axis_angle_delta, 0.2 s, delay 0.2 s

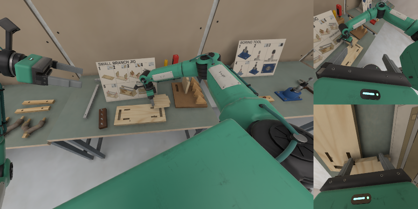R 626 -235 32, -21 -8 -97, 95 -27 -18, 80. L 512 80 448, -8 -85 -52, -98 -4 21, 110. Base. Camera 124 -32 679, 55 -27 -79, -43 -90 0

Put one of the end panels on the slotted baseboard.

right position: -0.1 -0.2 -0.6; rotation: 0.19 -0.97 -0.17 0.1
left position: 0.0 0.0 0.0; rotation: 0.42 0.91 0.08 0.1
base: 0.0 0.0 0.0
